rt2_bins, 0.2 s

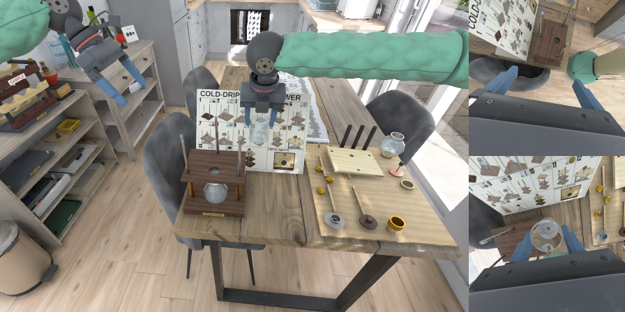R 704 -133 284, 25 -5 -97, -18 -98 0, 58. L 737 205 378, -11 -52 -85, -98 19 1, 110. Base. Camera 148 -7 647, 75 -7 -66, -9 -100 0

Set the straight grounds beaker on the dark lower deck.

0 122 167 129 128 128 128 134 128 128 128 128 128 128 0 128 128 128
